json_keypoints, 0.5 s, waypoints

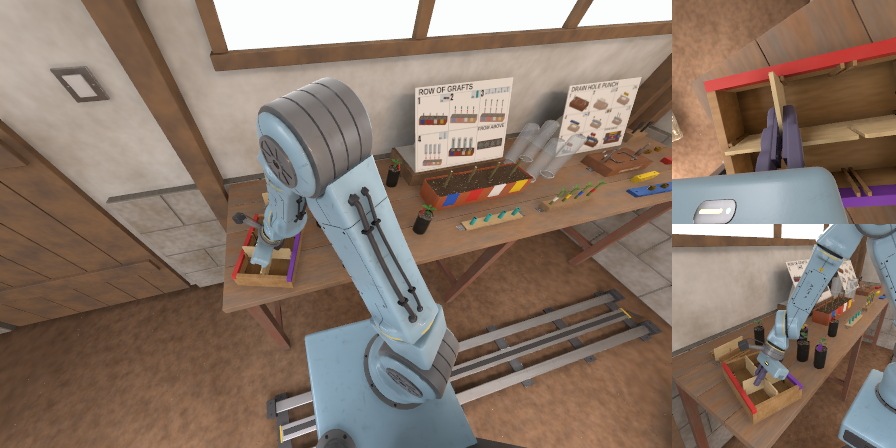R 427 308 67, 18 56 -81, 96 -29 1, 3. Camera 14 167 633, 62 -15 -77, -23 -97 0
{"arm": {"points": [405.9, 240.9, 164.7, 416.0, 310.8, 67.0, 438.0, 304.2, 67.2]}}

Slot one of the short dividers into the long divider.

{"arm": {"points": [405.9, 240.9, 150.8, 417.1, 310.4, 53.1, 436.8, 304.5, 53.3]}}
